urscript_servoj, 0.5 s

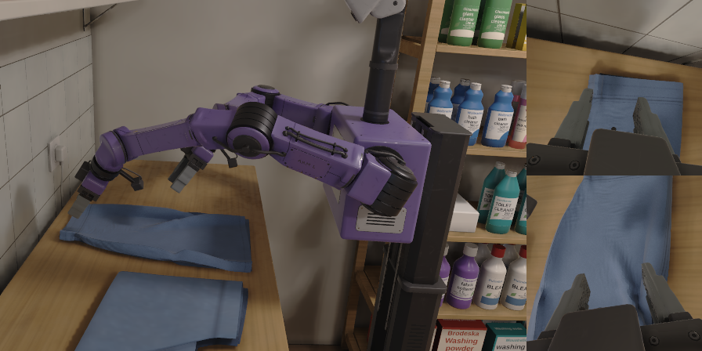R joints 96 41 90 117 -92 -85 94, 532 -52 1004, 56 21 -81, 23 -97 -9, 64. L joints 113 -1 32 50 -23 -40 40, 751 48 968, 53 -23 -82, -4 -97 24, 51. Torso joints 726. Base. Camera 362 1209 1492, -4 -94 -34, -100 2 8
servoj([1.6671, 0.7089, 1.5623, 2.0377, -1.5984, -1.4770, 1.6340]) # right
rq_move(81) # right
servoj([1.9765, -0.0160, 0.5567, 0.8762, -0.4077, -0.7001, 0.7008]) # left
rq_move(118) # left
set_torso([0.726])
set_base([0.000, 0.000, 0.0000])

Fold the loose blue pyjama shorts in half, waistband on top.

servoj([1.5898, 0.6989, 1.6039, 1.6928, -1.6041, -1.3022, 1.2448]) # right
rq_move(80) # right
servoj([1.9765, -0.0526, 0.5168, 0.8757, -0.4457, -0.6867, 0.6991]) # left
rq_move(110) # left
set_base([0.000, 0.000, 0.0004])
